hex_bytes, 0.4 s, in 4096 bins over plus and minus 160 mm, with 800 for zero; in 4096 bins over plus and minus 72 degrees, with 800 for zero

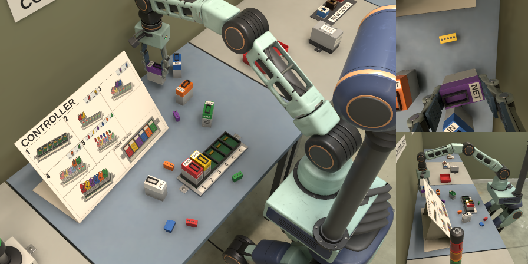R -139 1075 1126, 0 100 1, -90 -1 44, 57. Base. Camera 1167, 0 79 62, 100 0 0

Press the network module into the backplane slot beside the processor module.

A4D4F2589801804863A7B800800800
